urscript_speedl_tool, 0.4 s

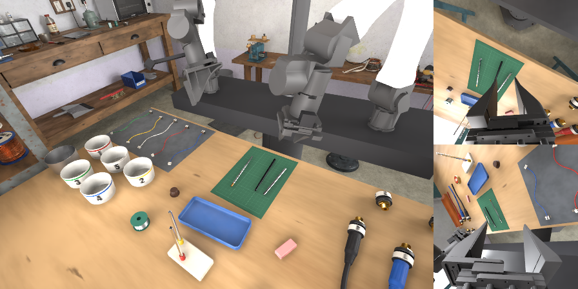R -94 306 596, 24 83 -51, -25 56 79, 75. L 151 383 487, -21 98 -8, 97 20 -12, 36. Camera 474, -6 62 78, 100 10 0

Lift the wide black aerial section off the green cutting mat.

speedl(in_tool([0.031, -0.017, 0.019, -0.03, -0.05, 0.27]), a=5) # right
rq_move(0) # right
speedl(in_tool([0.021, -0.038, 0.051, -0.01, -0.42, 0.53]), a=5) # left
rq_move(143) # left
